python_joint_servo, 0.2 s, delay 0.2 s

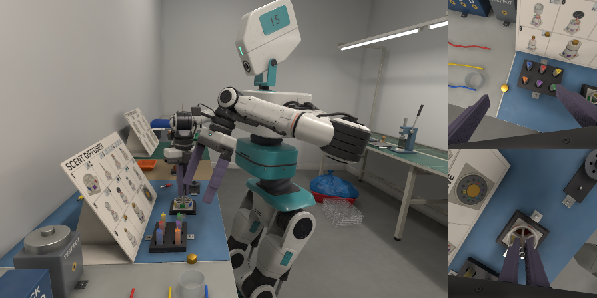R joints 75 2 -78 87 -105 100 163, 414 57 68, 0 0 -100, -99 -15 0, 11. L joints 85 68 -72 129 -103 93 65, 436 285 174, 38 4 -93, 11 -99 0, 128. Torso joints 349. Base. Camera 641 918 449, -39 -89 -24, -92 39 5
right.servo_j([1.317, 0.040, -1.363, 1.512, -1.838, 1.742, 2.837])
right.gripper.move(0.011)
left.servo_j([1.490, 1.195, -1.251, 2.258, -1.793, 1.620, 1.133])
left.gripper.move(0.128)
torso.move(0.349)
base.move(0.000, 0.000, 0.000)

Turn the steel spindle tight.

right.servo_j([1.319, 0.040, -1.362, 1.512, -1.836, 1.743, 2.837])
right.gripper.move(0.021)
left.servo_j([1.489, 1.192, -1.252, 2.257, -1.795, 1.620, 1.135])
